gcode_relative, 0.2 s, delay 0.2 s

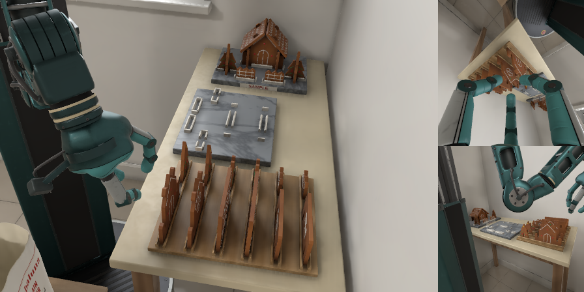R 371 48 222, -16 42 -89, -90 32 31, 36, tips 0 -27 153, 23 13 153, -23 13 152. Base. Camera 824 -107 658, -64 45 -62, 54 84 5

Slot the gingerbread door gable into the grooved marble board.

G91 G1 X-10.8 Y29.4 Z-21.3 A0.2 B5.8 C5.3 S36.6
